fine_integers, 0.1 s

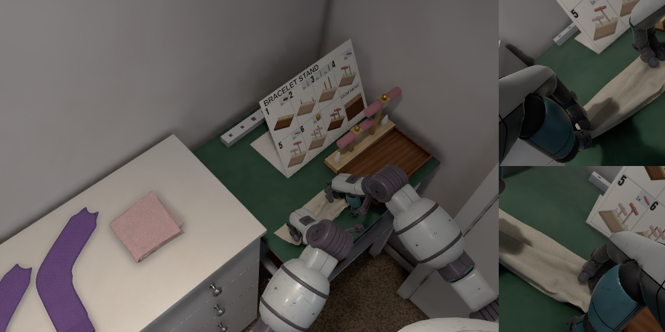R 685 -198 24, -7 -4 -100, 89 45 -8, 57, tips 21 20 153, 29 98 155, 6 96 155. L 595 -31 59, 0 1 -100, -96 -27 0, 0, tips 23 -49 151, 30 -68 153, 6 -66 152. Base. Camera 52 279 1364, 53 -14 -83, -26 -97 0
68542,-19822,2437,-16257,-26444,1047,5663,2097,2000,15334,2940,9764,15492,584,9641,15493,59461,-3084,5903,-24995,18899,74,0,2280,-4947,15112,3023,-6796,15331,646,-6571,15222,0,0,0

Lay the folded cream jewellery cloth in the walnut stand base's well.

68467,-19864,3036,-16278,-26473,943,4311,2097,2800,15334,2940,8964,15492,584,8741,15493,59472,-3092,5896,-24992,18898,79,0,2252,-5855,14794,2962,-6097,15100,653,-6483,15178,-4,1,-1
